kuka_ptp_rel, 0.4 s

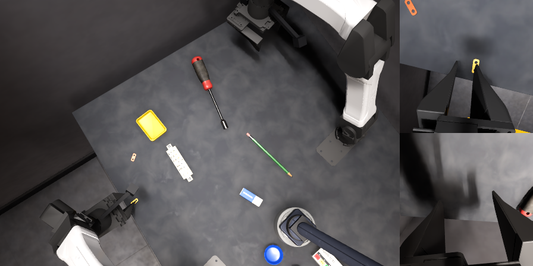R joints 2 27 72 83 91 -2, 400 -294 118, -3 -1 -100, -7 100 -1, 75. L joints -13 15 120 46 68 66, 359 264 16, 7 -38 -92, -98 17 -14, 26. Camera 220 138 953, 14 -14 -98, -70 -71 0

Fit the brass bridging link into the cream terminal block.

L: PTP_REL {A1 -2.14, A2 1.21, A3 -1.67, A4 1.45, A5 0.33, A6 -1.70}
L: GRIP(26.1)
